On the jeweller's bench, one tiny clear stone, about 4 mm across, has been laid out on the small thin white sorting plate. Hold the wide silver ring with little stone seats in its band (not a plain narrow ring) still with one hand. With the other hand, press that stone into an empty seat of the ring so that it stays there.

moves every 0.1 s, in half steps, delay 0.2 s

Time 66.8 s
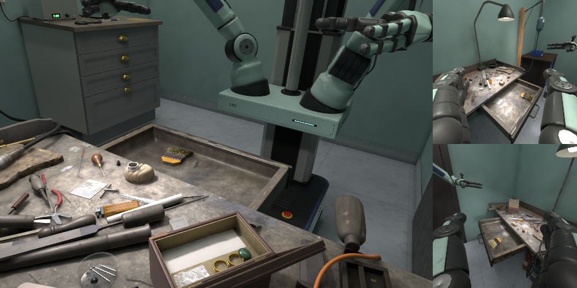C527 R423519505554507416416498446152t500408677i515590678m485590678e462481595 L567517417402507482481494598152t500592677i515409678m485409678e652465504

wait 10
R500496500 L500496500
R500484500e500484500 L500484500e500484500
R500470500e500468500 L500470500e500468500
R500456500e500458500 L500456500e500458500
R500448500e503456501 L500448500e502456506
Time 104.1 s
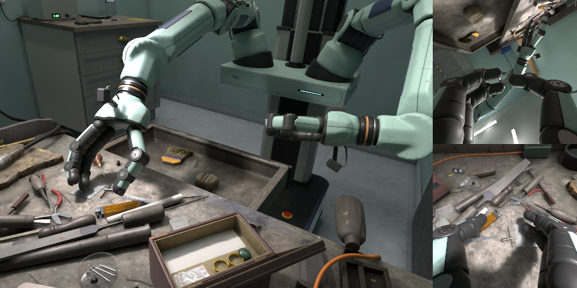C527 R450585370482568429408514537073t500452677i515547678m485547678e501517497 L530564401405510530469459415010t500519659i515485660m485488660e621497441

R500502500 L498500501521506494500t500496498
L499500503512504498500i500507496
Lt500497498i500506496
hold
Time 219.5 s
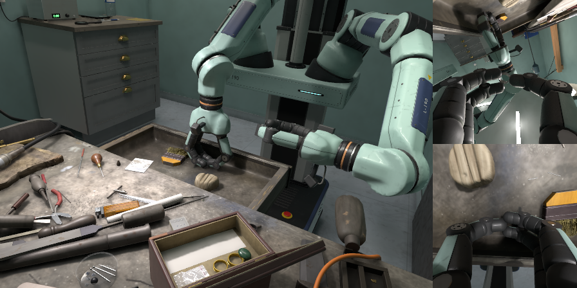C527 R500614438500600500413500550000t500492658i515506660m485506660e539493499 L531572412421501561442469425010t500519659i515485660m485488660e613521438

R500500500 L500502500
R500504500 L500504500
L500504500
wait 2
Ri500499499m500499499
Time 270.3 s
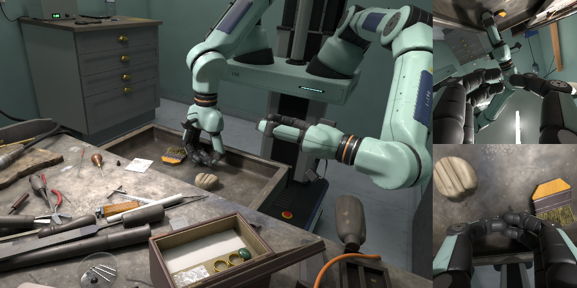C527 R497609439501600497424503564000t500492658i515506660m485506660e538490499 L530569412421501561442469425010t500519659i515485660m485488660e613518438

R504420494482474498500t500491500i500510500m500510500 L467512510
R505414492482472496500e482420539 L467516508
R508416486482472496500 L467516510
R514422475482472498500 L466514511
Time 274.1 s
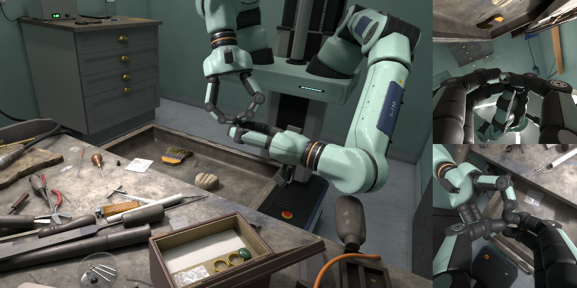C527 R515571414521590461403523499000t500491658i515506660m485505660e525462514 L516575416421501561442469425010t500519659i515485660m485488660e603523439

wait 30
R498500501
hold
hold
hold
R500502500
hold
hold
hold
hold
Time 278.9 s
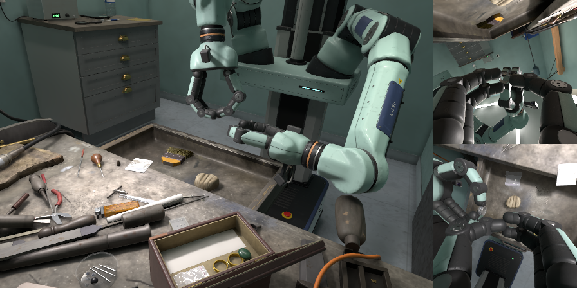C527 R502575427509597476407517532000t500491658i515505660m485505660e533465512 L516575416421501561442469425010t500519659i515485660m485488660e603523439

R480570537523530504500
R482576532520528503500
R485582529518526504500
R490588525516522503500
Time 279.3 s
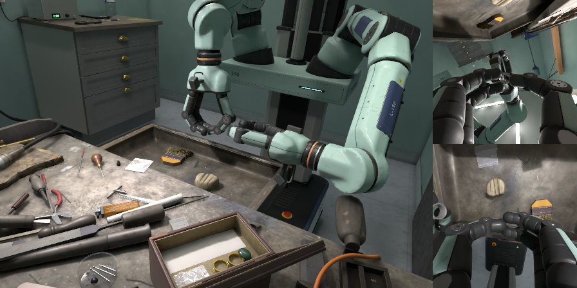C527 R498591435503600491416508553000t500491658i515505660m485505660e537476505 L516575416421501561442469425010t500519659i515485660m485488660e603523439

R496588518511516502500
R500574513507510502500
R503550507
R503524503
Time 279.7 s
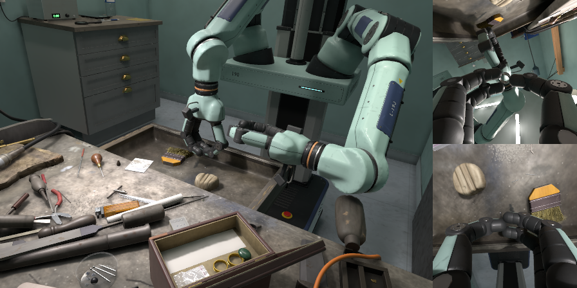C527 R497609439501600500423501564000t500491658i515505660m485505660e538489500 L516575416421501561442469425010t500519659i515485660m485488660e603523439

R501508502500500500500
hold
hold
hold
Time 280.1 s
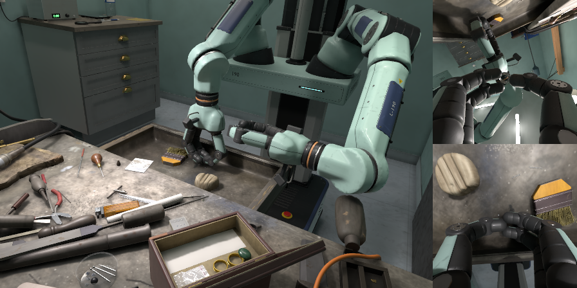C527 R497612440501600500424500564000t500491658i515505660m485505660e538491499 L516575416421501561442469425010t500519659i515485660m485488660e603523439

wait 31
R499500496500506500500e508508499
R498500494500514500500
R499500492500520500500
R498500490500522500500
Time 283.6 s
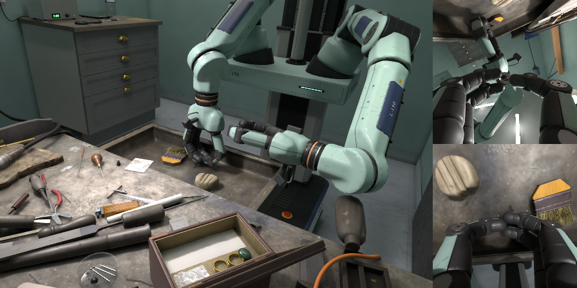C527 R497612439501600500428500569000t500491658i515505660m485505660e539492499 L516575416421501561442469425010t500519659i515485660m485488660e603523439

R498502488500524500500
R500502487500524500500
R498502490500522500500
R498502490500520500500
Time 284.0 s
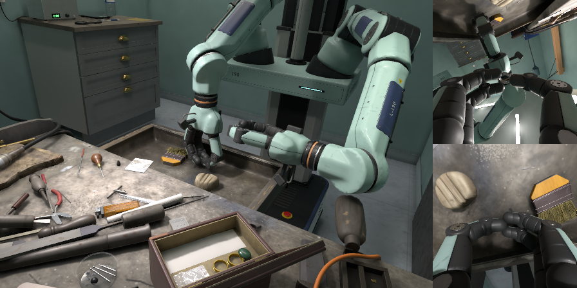C527 R497612437501600500440500580000t500491658i515505660m485505660e540496498 L516575416421501561442469425010t500519659i515485660m485488660e603523439

R499506492500512500500
R500506494
hold
hold
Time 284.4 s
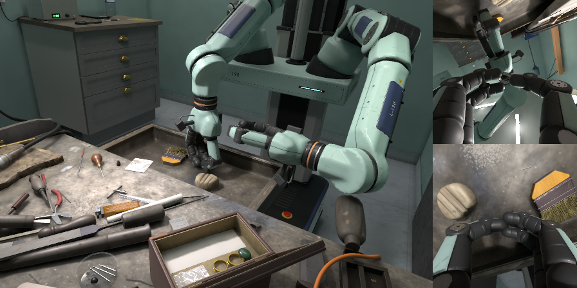C527 R496613435501600500447500585000t500491658i515505660m485505660e540498497 L516575416421501561442469425010t500519659i515485660m485488660e603523439

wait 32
R500502500 L500502500
R500504500
L500502500
hold
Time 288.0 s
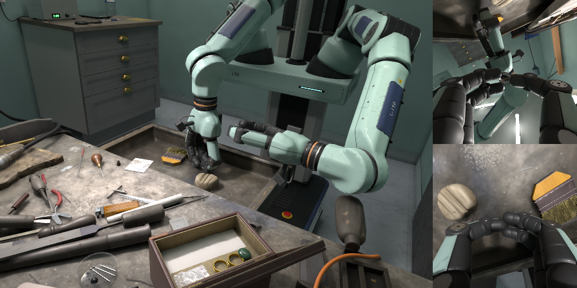C527 R496614435501600500447500585000t500491658i515505660m485505660e540498497 L516575416421501561442469425010t500519659i515485660m485488660e603524439

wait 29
R498500501
hold
hold
hold
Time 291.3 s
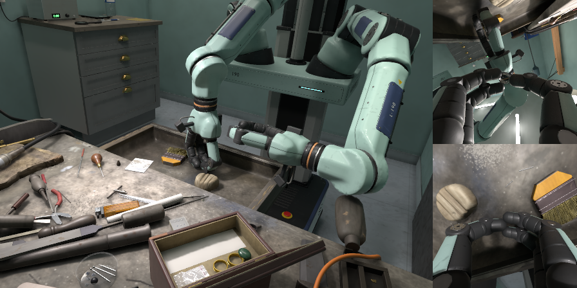C527 R496614435501600500447500585000t500491658i515505660m485505660e540499497 L516576416421501561442469425010t500519659i515485660m485488660e603524439

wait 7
Lt500496498m500501500
hold
hold
hold
hold
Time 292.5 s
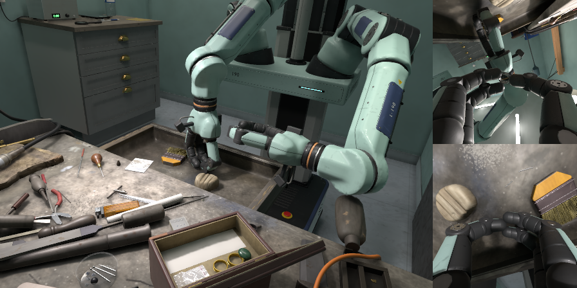C527 R496614435501600500447500585000t500491658i515505660m485505660e540499497 L516576416421501561442469425010t500519659i515485660m485488660e603524439

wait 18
R502500499
hold
R500500500
hold
hold
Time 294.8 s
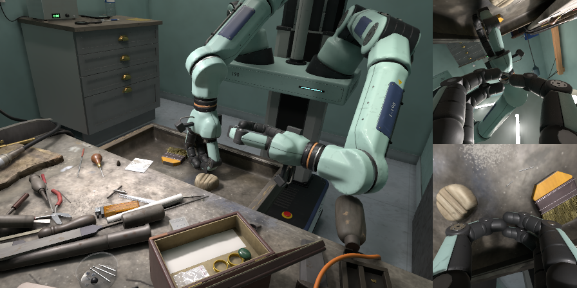C527 R496614435501600500447500585000t500491658i515505660m485505660e540499497 L516576416421501561442469425010t500519659i515485660m485488660e603524439

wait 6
Lm500502499
hold
hold
Re503504501 L500502500e500504500
R500506500 L500506500
R500512500e503512501 L500510500e500512500
L500508500
Rt500502500i500499500
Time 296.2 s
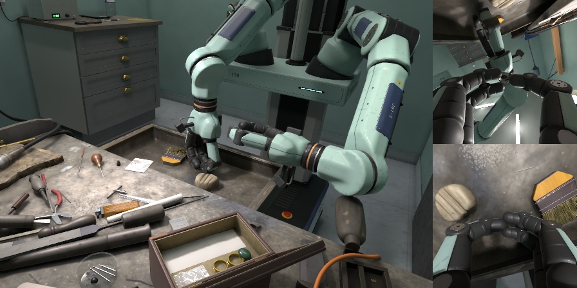C527 R496614435501600500447500585000t500491658i515505659m485505659e540500497 L516577416421501561442469425010t500519659i515485660m485488660e603525439

Rm500499500
hold
hold
L500500500
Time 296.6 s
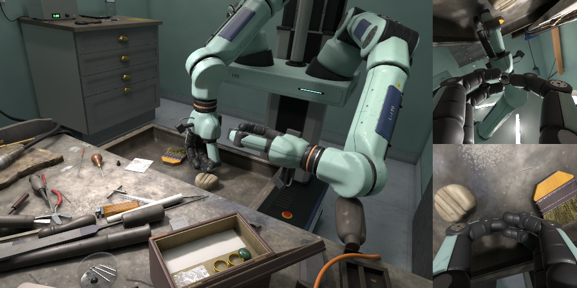C527 R496614434501600500447500585000t500492658i515505659m485505659e540500497 L516577416421501561442469425010t500519659i515485660m485488660e603526439

R500500500 L500494500
R500494500e500490500 L500486500e500488500
R500492500m500499500 L498486501
Ri500499500
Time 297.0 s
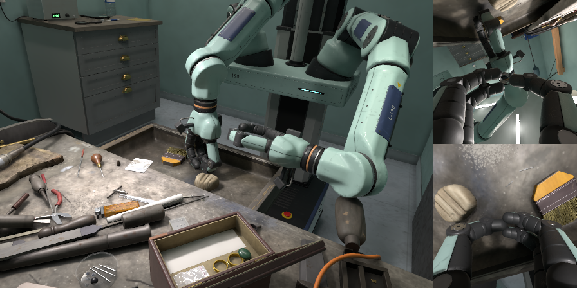C527 R496614434501600500447500585000t500492658i515505659m485505660e540499497 L516577416421501561442469425010t500519659i515485660m485488660e603524439

hold
Rt500501499m500500499
Ri500500499
hold
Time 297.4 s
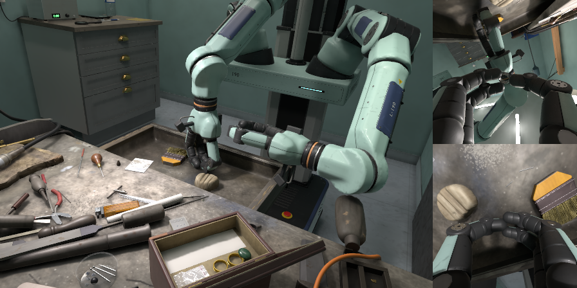C527 R496613434501600500447500585000t500492658i515506660m485505660e540499497 L516575416421501561442469425010t500519659i515485660m485488660e603523439

R500498500498500501500i500499499
R502482499496492500500m500498499
R503460497491482499500
R504442494487474500500
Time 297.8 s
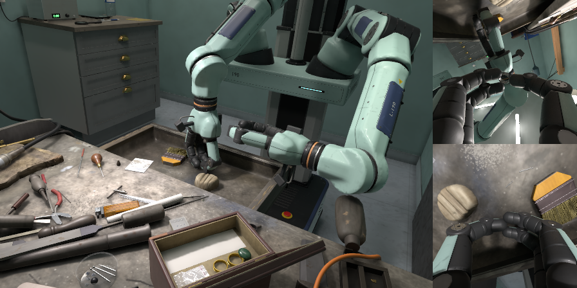C527 R496613434500600499446501584000t500492658i515506660m485506659e540497497 L516575416421501561442469425010t500519659i515485660m485488660e603523439

R504434494485470501500
R504428494483468500500t500502499
R504428492483466500500
R507430489485466499500 L500500500
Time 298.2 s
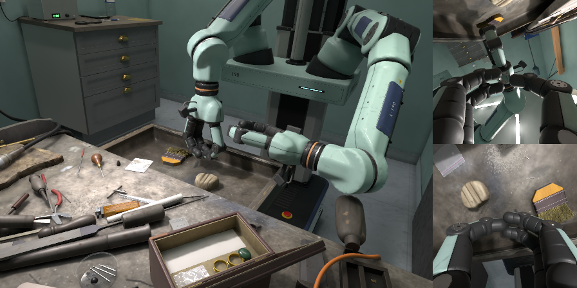C527 R497601433501599490431508572000t500492658i515506659m485506659e539482503 L516575416421501561442469425010t500519659i515485660m485488660e603524439

R511432485485468499500m500499500
R516436481483468500500
R522438475483468500500
R524440472485468499500t500501500
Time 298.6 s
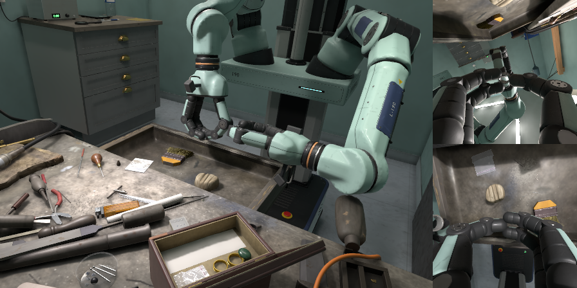C527 R499586430506597478416516551000t500492658i515506659m485506659e535469510 L516575416421501561442469425010t500519659i515485660m485488660e603524439

R526438471485468499500
R526438471483468500500
R526442471483466500500
R536464465483468500500e482488509
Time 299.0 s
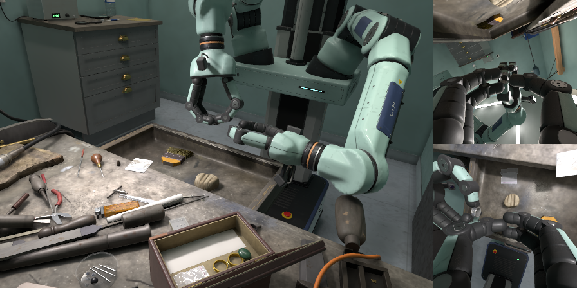C527 R505573424512594469406521528000t500492658i515506660m485506660e530461515 L516575416421501561442469425010t500519659i515485660m485488660e603524439

R545486462485470499500e489504498
R541506468489478500500
R525518480493488498500
R512520491
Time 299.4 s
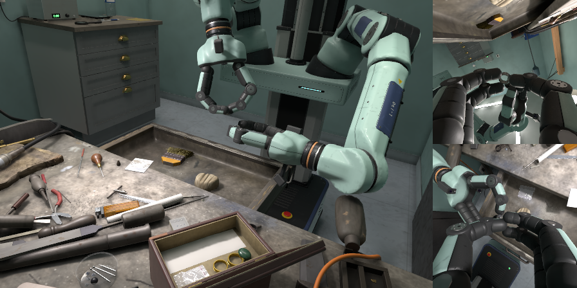C527 R514567416520590462402522502000t500492658i515506660m485506660e527461515 L516575416421501561442469425010t500519659i515485660m485488660e603524439

R504516499
R500510500
R500506500 Lt500497499m500503498
R500504500
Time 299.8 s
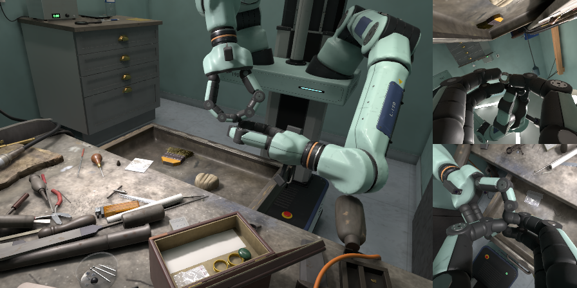C527 R515570414521589461403523499000t500492658i515506660m485506660e526463514 L516575416421501561442469425010t500519659i515485660m485488660e603523439

hold
R501502502
hold
R500500500
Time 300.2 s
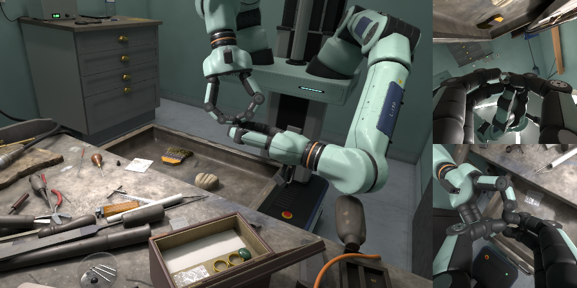C527 R515571415521589461403523500000t500492658i515506660m485506660e526463514 L516575416421501561442469425010t500519659i515485660m485488660e603524439

hold
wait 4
Rt500500499i500499500m500500499
Rt500498500i500503500m500503500
Rt500495500i500506500m500506500
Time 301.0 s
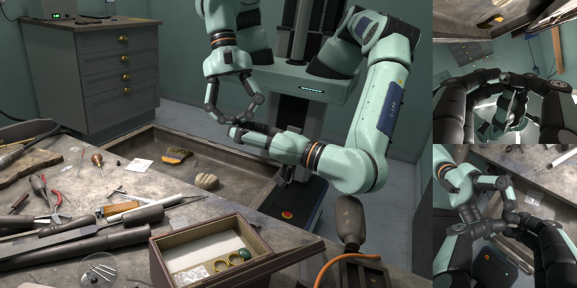C527 R515571414521589461403523500000t500492658i515506660m485506660e526463514 L516575416421501561442469425010t500519659i515485660m485488660e603524439

Rt500494501i500506500m500506501
hold
hold
Rm500501500
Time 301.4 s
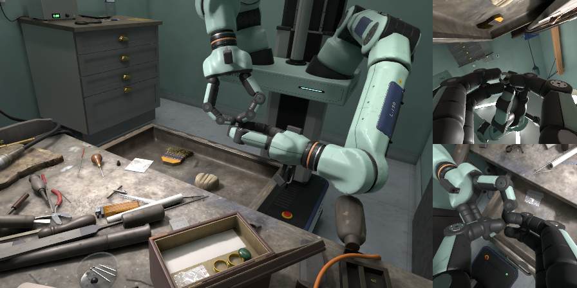C527 R515571414521589461403523500002t500487658i515512660m485512660e526463514 L516575416421501561442469425010t500519659i515485660m485488660e603524439

hold
Ri500501500
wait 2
R500496500
R500492500
R500488500
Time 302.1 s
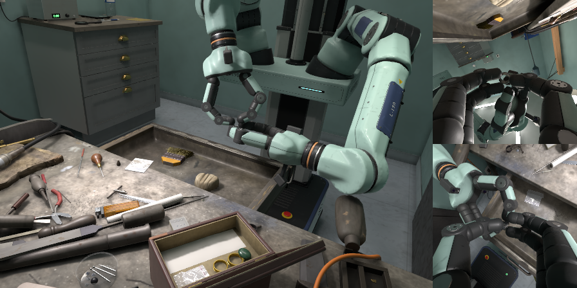C527 R515571414521589461403523500004t500486659i515513660m485512660e526463514 L516575416421501561442469425010t500519659i515485660m485488660e603524439

R500486500501498502500
R497484503504490505500
R494484507507482508500
R494490507507486506500
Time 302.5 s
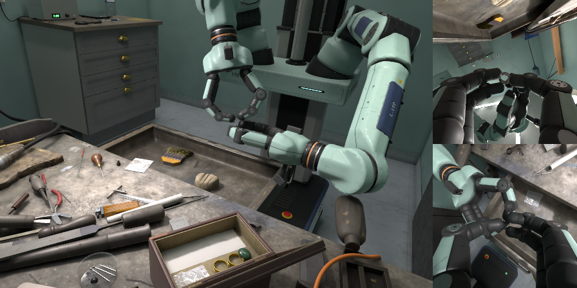C527 R515568415521590462402521497004t500486659i515513660m485512660e526462514 L516575416421501561442469425010t500519659i515485660m485488660e603524439

hold
hold
hold
R498498505505486507500t500504500i500497500m500497500
